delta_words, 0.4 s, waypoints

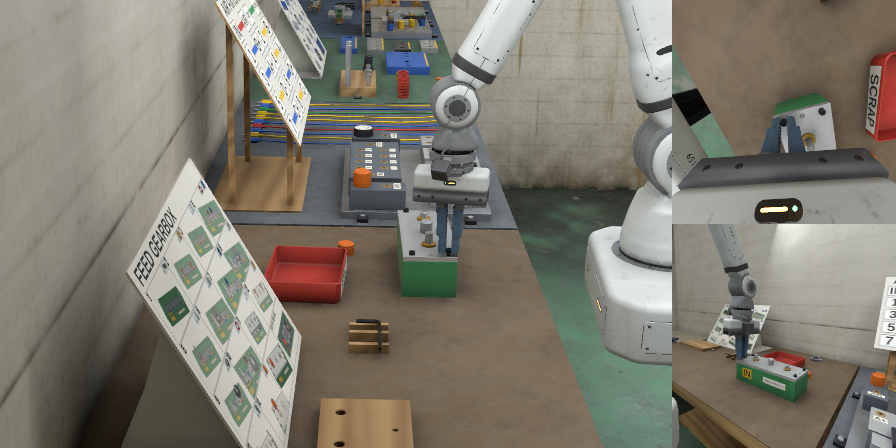R 180 588 1618, 1 100 0, -98 1 20, 9. Base. Camera 672, 0 33 95, 100 -1 0

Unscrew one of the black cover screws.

R left 2 up 1 near 1 ccw 55 close 9 B500500500
